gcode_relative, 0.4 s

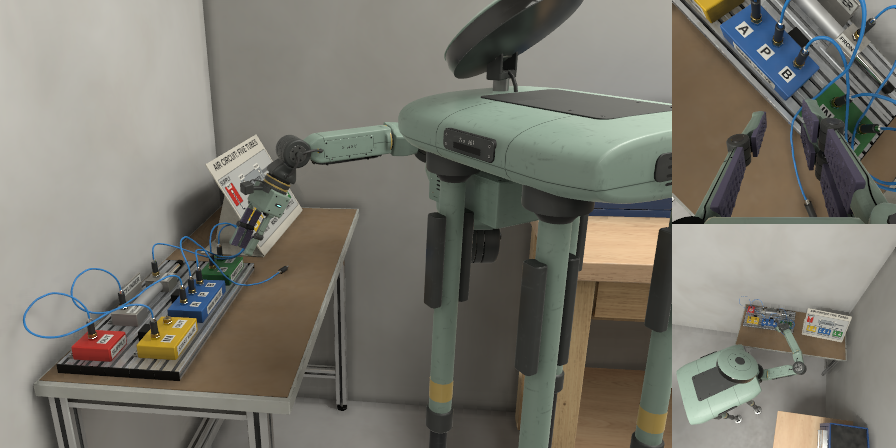R 600 361 940, 4 52 -85, 97 20 16, 36. Base. Camera -723 735 1462, 86 -40 -33, -43 -90 -2

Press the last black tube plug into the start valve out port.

G91 G1 X23.0 Y-34.4 Z2.8 A-15.3 B-3.0 C6.5 S35.8
